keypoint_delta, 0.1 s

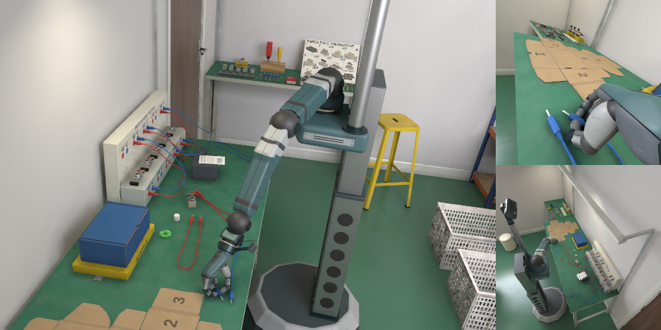R -10 1028 1056, 19 93 -32, -85 -1 -52, 1, tips 19 33 106, 19 55 108, 7 44 68. Base. Camera 1824, 4 47 88, 100 -8 0

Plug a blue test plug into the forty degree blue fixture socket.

R506495480481512543493512542t500503498i501492496m500500498 B500500500
